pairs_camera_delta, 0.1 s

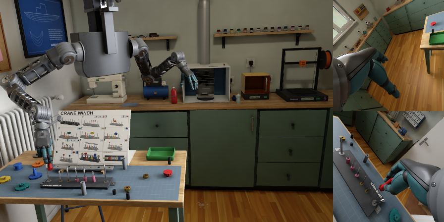R -532 221 1213, 4 96 27, 33 24 -91, 5, tips 16 36 123, 23 56 125, 6 56 125, -10 42 56. L 140 -163 1806, 4 96 28, -63 -19 76, 96, tips 15 12 123, 21 -106 124, 4 -106 125, -13 -107 122. Base. Camera 660, -5 -96 -28

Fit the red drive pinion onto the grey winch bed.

R: position x=+23 y=-3 z=+20 rotation rx=+0.4 ry=-3.2 rz=-1.1 grip=-5 thumb thumb_x=+0 thumb_y=+13 thumb_z=-5 index index_x=-1 index_y=-8 index_z=-3 middle middle_x=+0 middle_y=-7 middle_z=-3 ring ring_x=+0 ring_y=+0 ring_z=+1 | L: position x=+0 y=+0 z=+0 | base forward=+0 left=+0 turn_left=+0.0
